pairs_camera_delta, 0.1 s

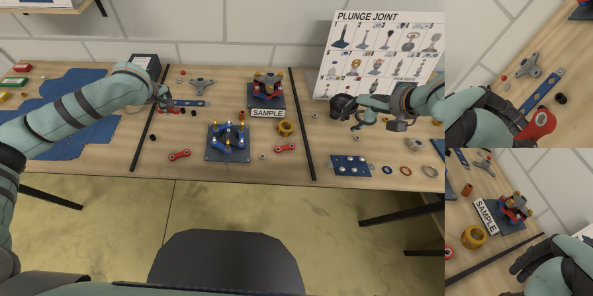R 347 -70 481, 1 52 86, -29 -82 50, 24, tips 13 21 105, 18 58 106, 3 58 105. L -180 -130 585, 1 51 86, -6 86 -51, 12, tips 13 -27 104, 18 -51 106, 3 -52 105. Base. Camera 541, -1 -52 -86

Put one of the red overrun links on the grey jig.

R: position x=+1 y=+0 z=+1 rotation rx=+0.0 ry=-0.1 rz=+0.0 grip=+1 thumb thumb_x=+0 thumb_y=-1 thumb_z=+0 middle middle_x=+0 middle_y=+0 middle_z=+0 | L: position x=+59 y=-1 z=-15 rotation rx=+0.0 ry=+4.1 rz=+6.9 grip=-12 thumb thumb_x=+1 thumb_y=-11 thumb_z=-3 index index_x=-1 index_y=+6 index_z=-2 middle middle_x=+0 middle_y=+3 middle_z=-1 | base forward=+0 left=+0 turn_left=+0.0
